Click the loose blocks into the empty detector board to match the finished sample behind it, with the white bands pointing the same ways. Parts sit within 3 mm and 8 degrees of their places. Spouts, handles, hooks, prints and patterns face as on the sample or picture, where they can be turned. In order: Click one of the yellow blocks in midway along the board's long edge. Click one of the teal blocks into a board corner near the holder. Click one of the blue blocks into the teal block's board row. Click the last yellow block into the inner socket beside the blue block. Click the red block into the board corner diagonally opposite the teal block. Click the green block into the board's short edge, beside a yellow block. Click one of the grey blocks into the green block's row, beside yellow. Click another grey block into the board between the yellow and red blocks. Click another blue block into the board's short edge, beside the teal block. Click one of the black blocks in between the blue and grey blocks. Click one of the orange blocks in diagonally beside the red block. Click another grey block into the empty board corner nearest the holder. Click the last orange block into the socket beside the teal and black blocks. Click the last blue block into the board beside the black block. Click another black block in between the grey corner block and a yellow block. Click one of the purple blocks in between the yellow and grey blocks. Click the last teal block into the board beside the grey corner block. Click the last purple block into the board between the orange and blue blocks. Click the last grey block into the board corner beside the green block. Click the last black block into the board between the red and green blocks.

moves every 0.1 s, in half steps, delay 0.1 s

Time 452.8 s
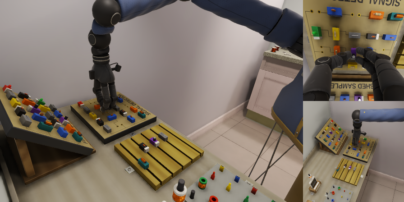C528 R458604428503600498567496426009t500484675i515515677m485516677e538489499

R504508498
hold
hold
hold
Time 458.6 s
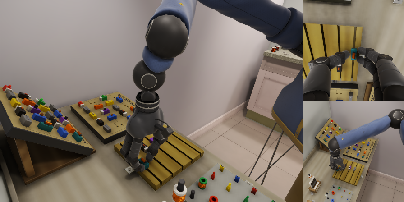C528 R501608360500600500426500433019t500479676i515520678m485520678e534485458

Rt500499500i500499499m500499500
Rt500514494i500488495m500489496
Rt500529485i500477490m500478490
Rt500539476i500469484m500470484
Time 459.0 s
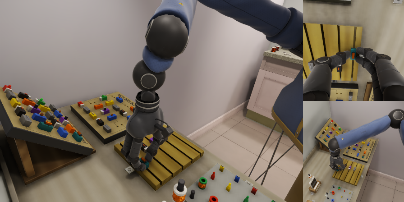C528 R501608360500600500426500433012t500482676i515516678m485516678e534485458

hold
R502492499i500469484m500470484
R502482499t500537478m500470485
R502468499
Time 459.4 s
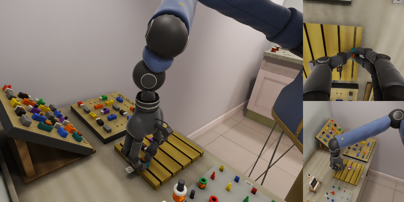C528 R501608360500600500426500433009t500484675i515515677m485515677e534485458

R502454499e510474502
R499450507500494500500e513468507
R490454521500484500500e513468516
R477468543499464498500e511472530
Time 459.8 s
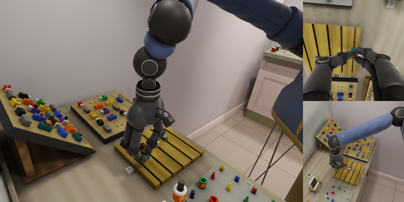C528 R501599361500600500427500432009t500484675i515515677m485515677e536479460

R464482570499440498500e512474545
R457494587500422500500e516472553
R456498590498416501500e518472552
R455496588498416501500e518472549
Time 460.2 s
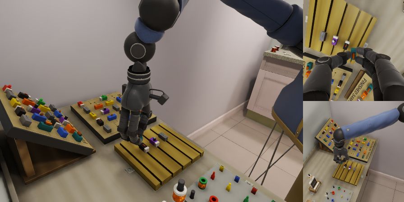C528 R494595375501600500461500408009t500484675i515515677m485515677e539472469

R455498588500416500500e518472540
R455498588500414500500e517474534
R456502585499412503500e517476529
R461506578499420503500e514486527
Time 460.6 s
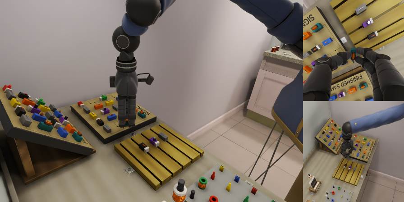C528 R484595395501600499524499403009t500484675i515515677m485515677e544465478

R473516557501440502500e499510525
R485520532501462502500e487530522
R496522513500482500500
R500516500
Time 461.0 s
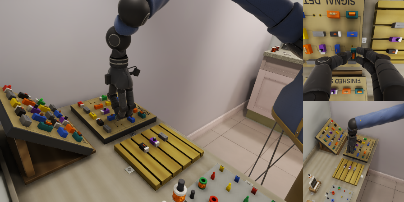C528 R477599408501600498565498424009t500484675i515515677m485515677e545465485

R503506496501500502500
R503498496
hold
hold
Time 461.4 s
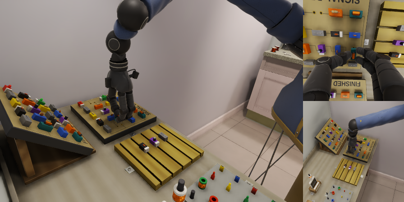C528 R477601408501600498567498425009t500484675i515515677m485515677e544467486

R501506497503500501500
R503512496504498503500
R503512496
R504506498501500502500
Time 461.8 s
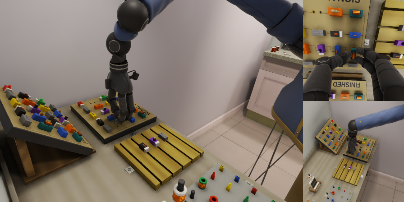C528 R477603408500600500567500426009t500484675i515515677m485515677e543467484

R502506499
R502508499t500536478m500469484
hold
hold
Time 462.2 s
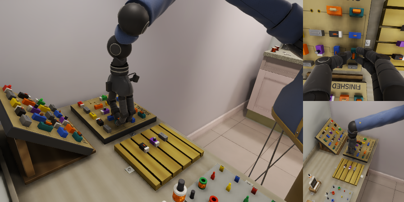C528 R477605408499600500567500426009t500484675i515515677m485515677e543469484

hold
R502508499
R502520499
R502524499
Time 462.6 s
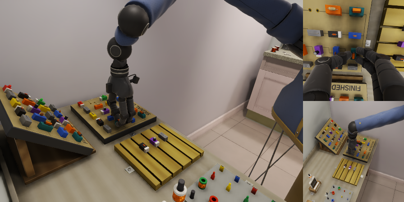C528 R477607408499600500567500426009t500484675i515515677m485515677e542469484

R502524499t500537478m500470485
R503530501
R503532501
R503532501
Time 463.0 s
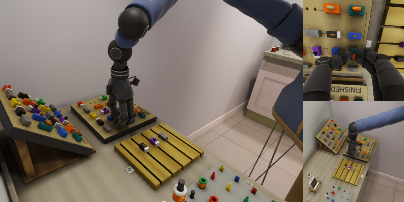C528 R477608408499600499567500426009t500484675i515515677m485515677e542471485

R503530501
R502520499
R502506499e500500491
R501500497
R501494497
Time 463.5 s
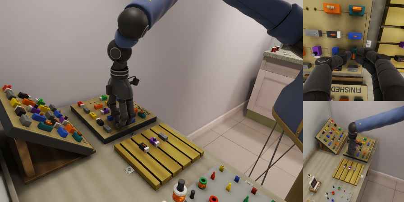C528 R477608408499600499567500426009t500484675i515515677m485516677e542471484

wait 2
Rt500528485i500475489m500477490
Rt500510496i500491497m500492497
Rt500499500i500501500m500501500
R501494497t500498500i500502500m500502500
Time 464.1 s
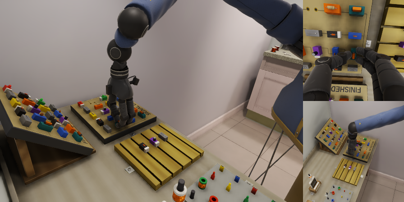C528 R477607408499600500567500426010t500484675i515516678m485516677e542470484

R501486497i500502500m500502500
R502476499t500499499
R504468498i500501500m500501500
R504464495500502500500t500498501i500502500m500502500
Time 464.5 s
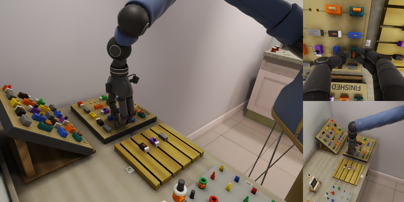C528 R477605408499600500567500426015t500481675i515518678m485519678e543468484

R514468488500514500500t500497501i500502500
R528478479500528500500t500497501i500502500
R544490468502552499500t500498501
R556496460502572499500m500501500
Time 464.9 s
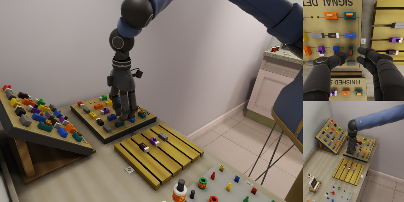C528 R480599406499600500559500419019t500479676i515520678m485520678e544466486

R563500456500582500500
R562500455499582498500
R559500456499580498500
R559500456499580498500e485528497
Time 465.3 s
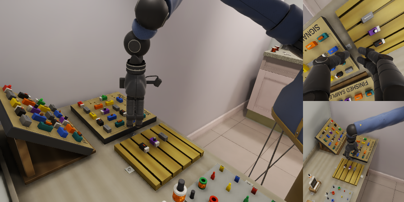C528 R492599397499600500505500400021t500477676i515521678m485521678e542472488

R560502458499582498500e486528494
R558506459500582500500e484532490
R552510465502576499500e483534489
R536508475499554498500e488526490
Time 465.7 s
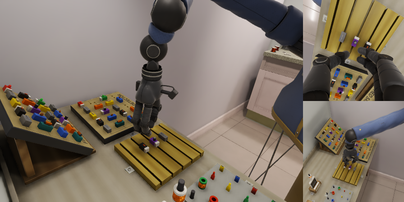C528 R505600389499600500447500415021t500477676i515521678m485521678e539478486

R520506485499530498500
R508502494500512500500
hold
hold
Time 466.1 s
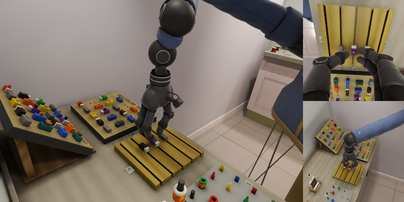C528 R510601385500600500426500433021t500477676i515521678m485521678e537481485

hold
R504504498
R504512498
R504522498
R502526499
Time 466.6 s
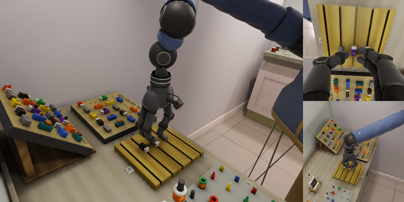C528 R510603385500600500426500433021t500477676i515521678m485521678e537482485

R502522499
R502514499
R503506496
hold
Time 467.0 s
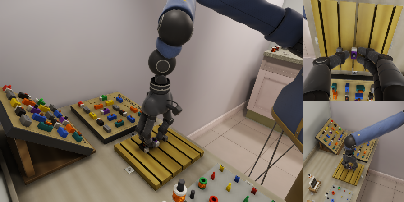C528 R510608385500600500426500433021t500477676i515521678m485521678e536485485

hold
hold
R502498499t500505500i500495500m500496500
hold
Rt500505500i500495500
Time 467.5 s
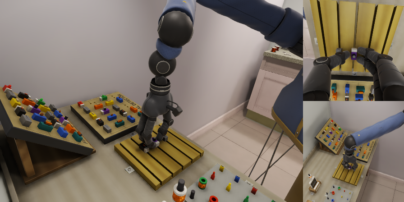C528 R510608385500600500426500433017t500480676i515519678m485519678e536486485

Rt500502500i500499500m500496500
Rt500507497i500494498m500495498
Rt500522489i500482492m500483493
Rt500535479i500471486m500473487
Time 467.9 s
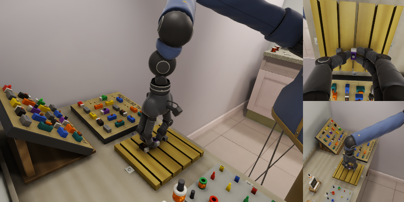C528 R510608385500600500426500433012t500483676i515517678m485517678e536486485

Rt500538477i500469484m500471485
R502492499m500470485
R502480499t500536478i500469484
R502466499
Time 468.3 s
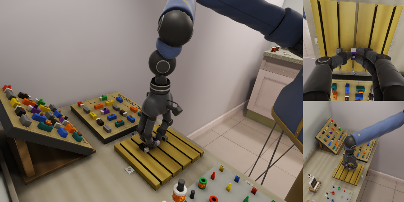C528 R510607385500600500426500433009t500485675i515516677m485516677e536485485

R502454499e510474502
R496450506e515462503
R489454522e525446510
R478468545e527454527
